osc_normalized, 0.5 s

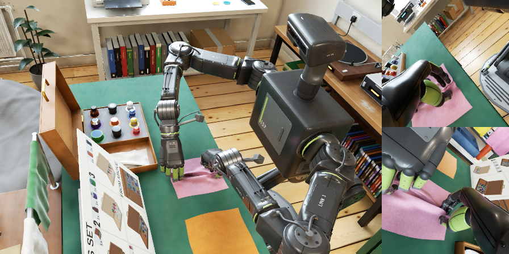R 425 1 795, -1 4 -100, 12 99 4, 10, tips 15 37 123, 24 63 126, 6 60 125, -10 41 65, -21 39 58. L 292 28 795, 0 -3 -100, 12 99 -3, 14, tips 15 -33 124, 23 -62 125, 6 -61 125, -10 -41 64, -21 -40 58. Base. Camera 633 610 1635, -27 -67 -69, -95 30 8

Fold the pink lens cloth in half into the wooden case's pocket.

[-0.017, -0.130, 0.001, 0.000, 0.000, 0.000, 0.75, 0.000, 0.000, 0.000, 0.000, 0.000, 0.000, 0.000, 0.000, 0.000, 0.000, 0.000, 0.000, 0.000, 0.000, 0.000, 0.009, 0.092, -0.001, 0.000, 0.000, 0.000, 0.69, 0.000, 0.000, 0.000, 0.000, 0.000, 0.000, 0.000, 0.000, 0.000, 0.000, 0.003, 0.007, -0.004, 0.001, 0.006, 0.000, 0.000, 0.000]
